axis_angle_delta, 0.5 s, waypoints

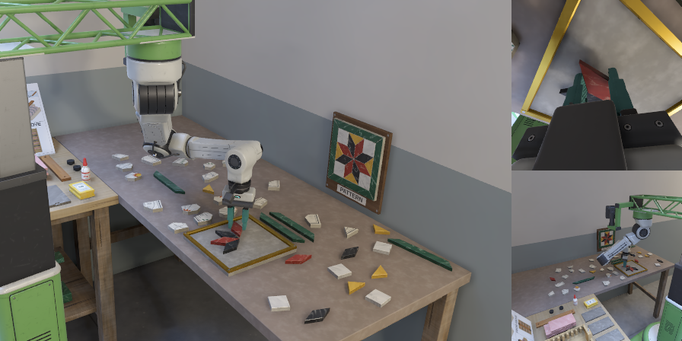R 561 -94 42, 0 0 -100, 62 -78 -1, 33. Base. Camera -487 -1238 897, 64 66 -40, 73 -68 5

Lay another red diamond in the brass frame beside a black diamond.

position: -0.2 0.0 -1.2; gripper: 0.0
base: 0.0 0.0 0.0
